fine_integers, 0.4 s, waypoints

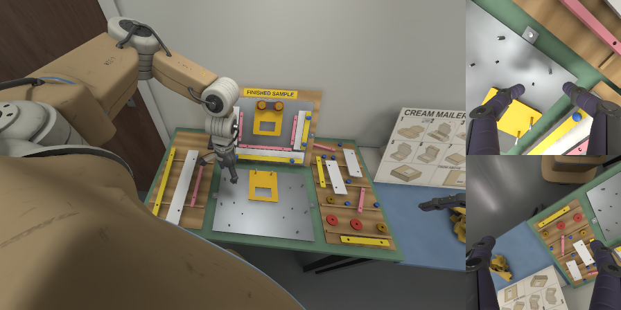R 416 -222 294, 0 0 -100, 0 100 0, 126, tips 0 -74 146, 0 74 147. L 326 288 78, 3 -2 -100, 31 95 -1, 51, tips 0 35 146, 0 -33 146. Base. Head 40 52. Camera 75 49 626, 47 39 -79, 64 -77 0
41619,-22231,29407,-3,-31394,3,12610,0,-7438,14612,0,7362,14674,32579,28766,7757,4797,30697,-216,5134,0,3469,14607,0,-3325,14624,0,0,0,6978,9077

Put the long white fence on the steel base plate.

41620,-22231,29391,3,-31405,5,12610,0,-7436,14613,0,7360,14675,26285,35587,7640,-3918,31048,-66,5333,0,3521,14627,0,-3459,14637,8,6,-2,6976,9077
